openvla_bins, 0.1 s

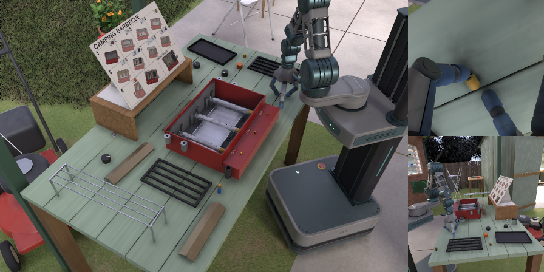R 384 -209 1786, 2 70 71, -97 -15 17, 30, tips 0 -24 157, 121 0 141, 0 24 157, -122 0 140. Base. Camera 1167, -1 -69 -72

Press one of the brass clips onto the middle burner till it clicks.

128 125 125 128 121 120 48 128 128 128 128 128 128 128 128 128 128 128 128 128 128 128
